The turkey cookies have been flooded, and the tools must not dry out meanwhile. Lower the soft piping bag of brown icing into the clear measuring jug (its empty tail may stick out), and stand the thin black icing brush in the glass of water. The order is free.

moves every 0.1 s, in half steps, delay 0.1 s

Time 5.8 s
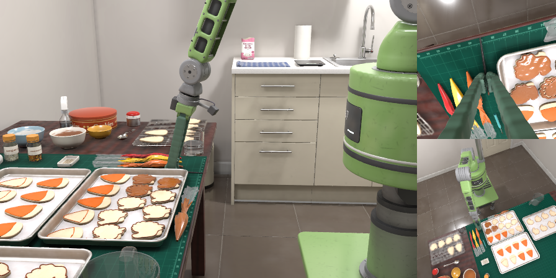C517 R471626589475596509482505402000e533462565

R572506493
R564504493
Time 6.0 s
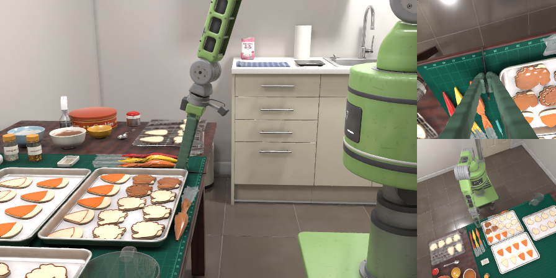C517 R478626588474596510482506402000e534459565

R552504496
R532504500
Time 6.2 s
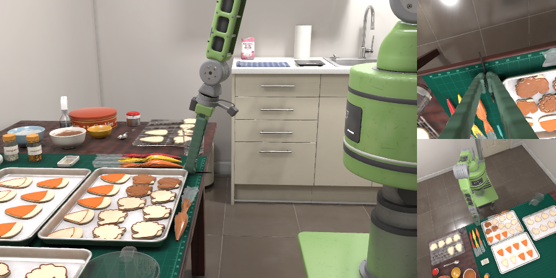C517 R485626587475596510482506402000e535456566

hold
hold
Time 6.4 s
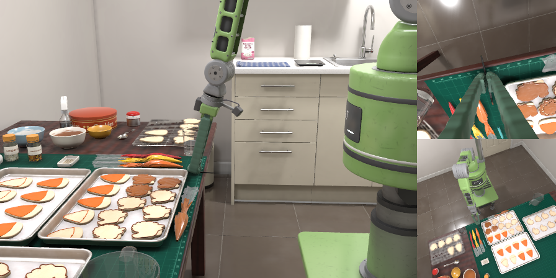C517 R487626587475596510482506402000e536455567

hold
R500490500502500504500
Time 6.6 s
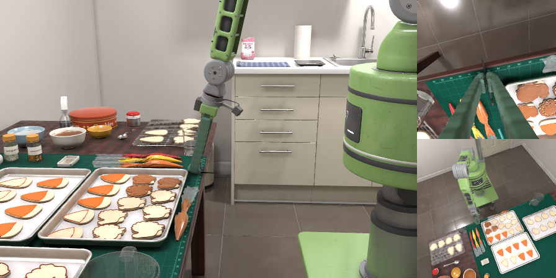C517 R487627587476597510482506402000e536455567

R500478502505500512520
R502472502507498520500
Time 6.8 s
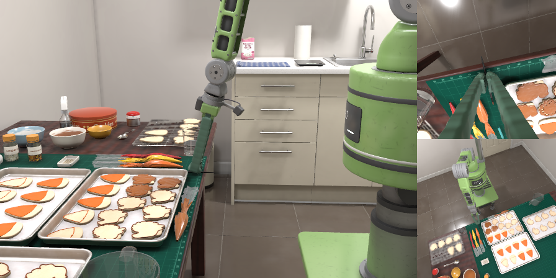C517 R488624587472595512481507402000e537453567

R510474501508498524500
R514484499502496524500
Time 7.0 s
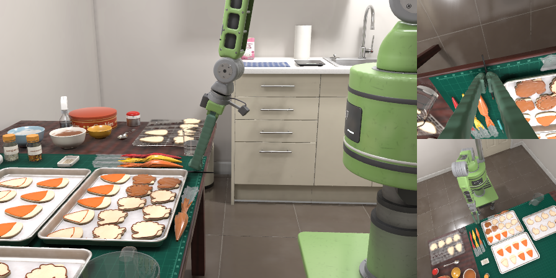C517 R489622587464592514482508402005e538451567

R516494497498494522500
R516500497496494522500
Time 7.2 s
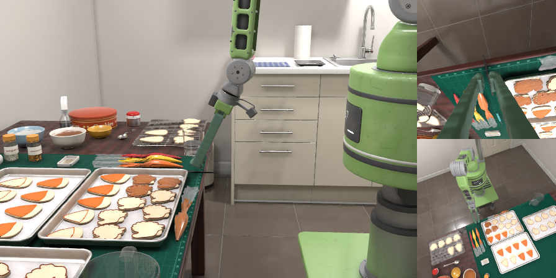C517 R491621587456589513483506402022e540452570

R516500497496494522500
R524502496498494528500
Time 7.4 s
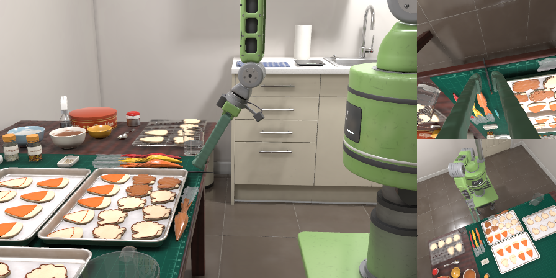C517 R492621587448585510485503401026e541454575

R530502496500494534500
R532502498501494536500
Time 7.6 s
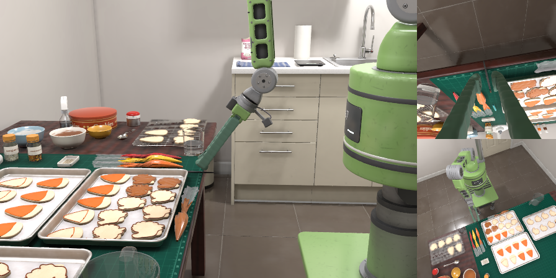C517 R495621586441580510486502401026e541457578

R530504498502494534500
R520520497502494530500
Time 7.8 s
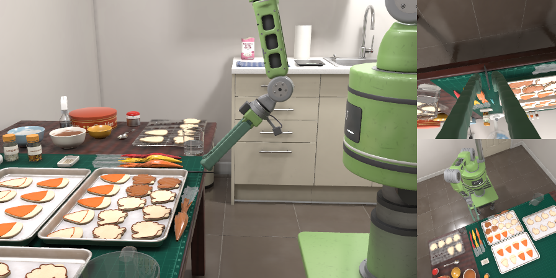C517 R498621586431571509488501401026e543464586

R506534498502496526500
R500540500499498518500
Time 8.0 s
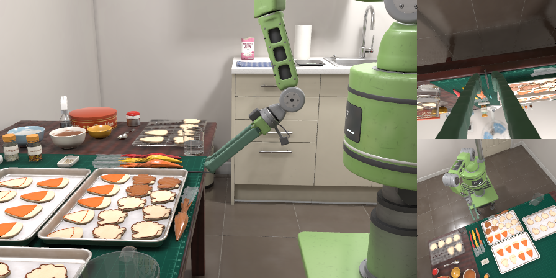C517 R500625585422562508490500400026e545480595

R498538500501498512500
R498522500500498506500
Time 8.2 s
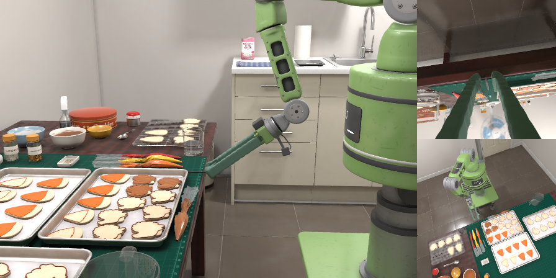C517 R500628586420559507491500400026e546485597

hold
R500500502
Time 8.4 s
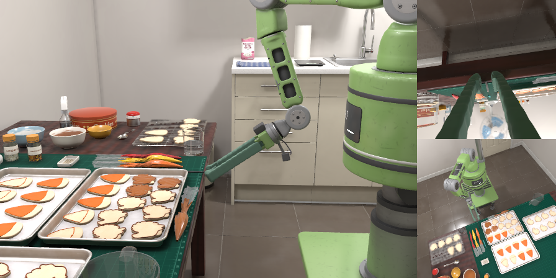C517 R500630585418557507492500400026e546490598

R500500502500500500474
hold
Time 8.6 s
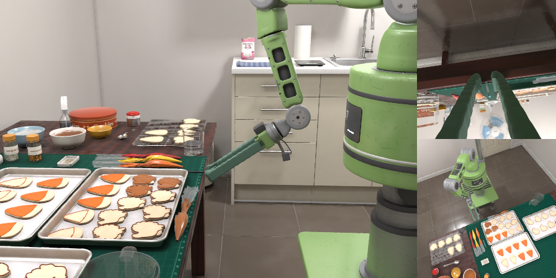C517 R500630586418557507492500400026e546490598

hold
hold
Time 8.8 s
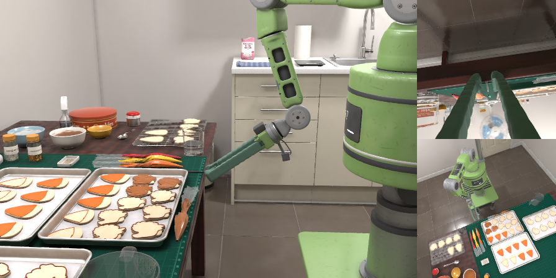C517 R500630586418557507492500400020e546490598

hold
hold
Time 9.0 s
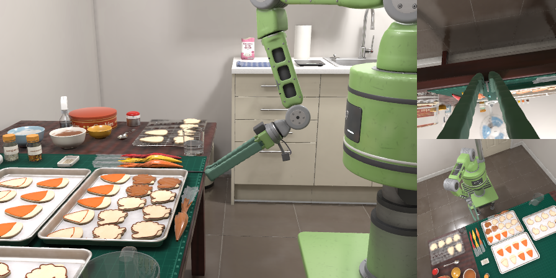C517 R500630586418557507492500400004e546490598

hold
hold
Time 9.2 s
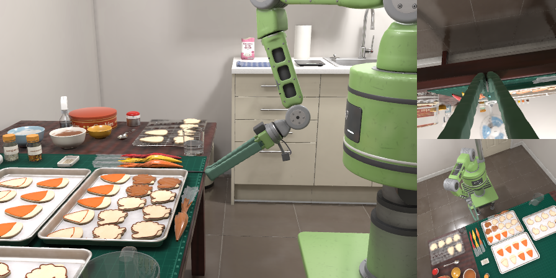C517 R500630586418557507492500400003e546490598

hold
hold
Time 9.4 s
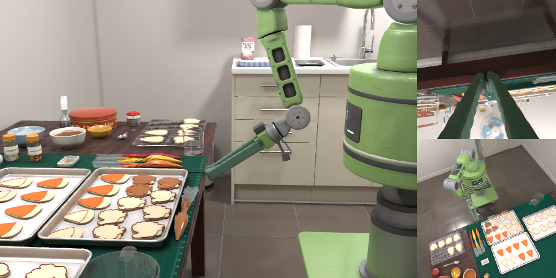C517 R500630586418557507492500400003e546490598

hold
hold
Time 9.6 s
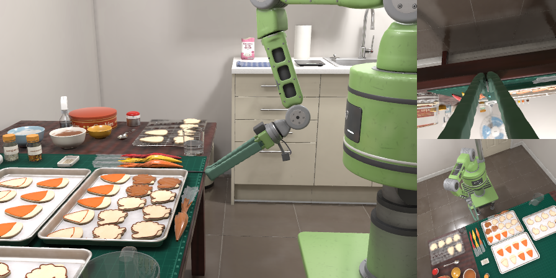C517 R500630586418557507492500400003e546490598

R500484500502500498500
R500466502502498496500
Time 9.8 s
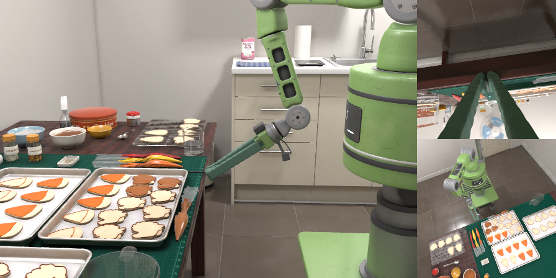C517 R500630586418558507492500400003e546490598

R500452504505494486500
R503442510508492477500
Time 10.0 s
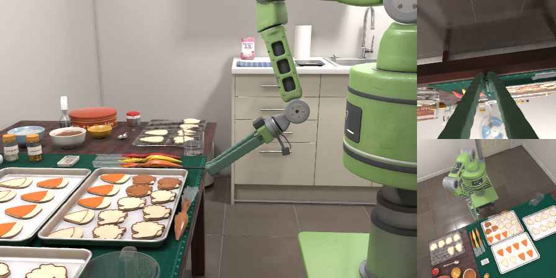C517 R500623586421561507494502400003e547479597

R505438514512492471500
R506438522514492469500
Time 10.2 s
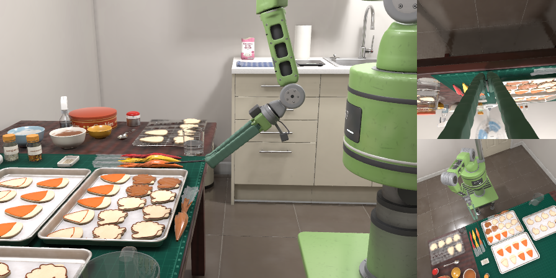C517 R500616588428569507497507400003e547464592

R506438528514492467500
R508436533514494465500
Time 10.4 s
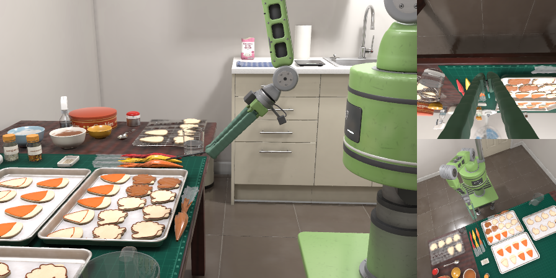C517 R501611590434575508501511401002e549457589

R511432537514496465500
R509428539514498465500
